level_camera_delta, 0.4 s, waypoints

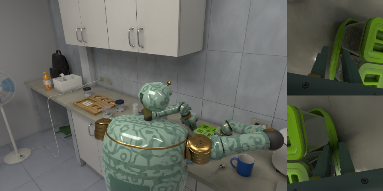R 482 780 1066, 1 89 46, 70 32 -64, 15. L 344 759 1203, 47 88 2, 67 -34 -66, 25. Base. Camera 818, -1 37 93, 100 3 0

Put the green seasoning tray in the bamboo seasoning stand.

R500502500500500500485 L507525493500500500475 B500500500
